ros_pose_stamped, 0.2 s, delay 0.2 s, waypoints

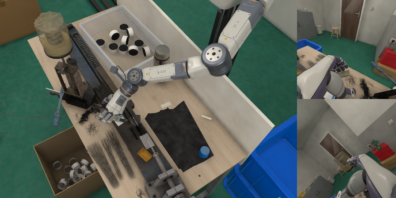R 586 -171 471, 30 95 -9, 95 -29 8, 96, tips 15 -12 123, 21 106 124, 4 106 125, -13 107 122, -28 104 102. L 770 142 129, 48 -46 -74, -69 -72 0, 62, tips 15 -8 125, 21 -86 126, 5 -85 125, -12 -86 122, -28 -89 109. Camera 937 765 1163, -30 -46 -84, -85 53 1
right_pose: {position: {x: 0.5860, y: -0.1711, z: 0.4713}, orientation: {x: -0.577, y: -0.460, z: -0.559, w: 0.378}}
right_gripper: {position: 0.0960}
right_thumb: {thumb_x: 0.0149, thumb_y: -0.0120, thumb_z: 0.1231}
right_index: {index_x: 0.0211, index_y: 0.1056, index_z: 0.1242}
right_middle: {middle_x: 0.0039, middle_y: 0.1063, middle_z: 0.1253}
right_ring: {ring_x: -0.0125, ring_y: 0.1067, ring_z: 0.1216}
right_little: {little_x: -0.0281, little_y: 0.1044, little_z: 0.1022}
left_pose: {position: {x: 0.7697, y: 0.1422, z: 0.1291}, orientation: {x: 0.866, y: -0.350, z: 0.333, w: 0.132}}
left_gripper: {position: 0.0624}
left_thumb: {thumb_x: 0.0150, thumb_y: -0.0079, thumb_z: 0.1247}
left_index: {index_x: 0.0210, index_y: -0.0855, index_z: 0.1255}
left_middle: {middle_x: 0.0045, middle_y: -0.0850, middle_z: 0.1250}
left_ring: {ring_x: -0.0124, ring_y: -0.0865, ring_z: 0.1217}
left_little: {little_x: -0.0275, little_y: -0.0894, little_z: 0.1090}

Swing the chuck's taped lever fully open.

right_pose: {position: {x: 0.5858, y: -0.1716, z: 0.4719}, orientation: {x: -0.577, y: -0.460, z: -0.560, w: 0.378}}
left_pose: {position: {x: 0.7665, y: 0.1560, z: 0.1691}, orientation: {x: 0.866, y: -0.344, z: 0.338, w: 0.132}}
left_gripper: {position: 0.0424}
left_thumb: {thumb_x: 0.0150, thumb_y: -0.0189, thumb_z: 0.1247}
left_index: {index_x: 0.0210, index_y: -0.0745, index_z: 0.1255}
left_middle: {middle_x: 0.0039, middle_y: -0.0735, middle_z: 0.1255}
left_ring: {ring_x: -0.0124, ring_y: -0.0745, ring_z: 0.1217}
left_little: {little_x: -0.0274, little_y: -0.0888, little_z: 0.1095}
